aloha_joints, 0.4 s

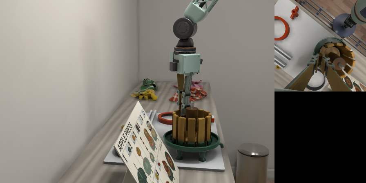R joints 12 27 118 0 36 138, 657 -139 173, 0 0 -100, -49 87 0, 10. Torso joints 158. Base. Camera 638 1205 558, 15 -96 -22, -99 -16 -1
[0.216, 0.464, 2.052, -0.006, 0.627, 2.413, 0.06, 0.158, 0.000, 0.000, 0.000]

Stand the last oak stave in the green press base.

[0.216, 0.465, 2.053, -0.007, 0.624, 2.414, 0.13, 0.157, 0.000, 0.000, 0.000]
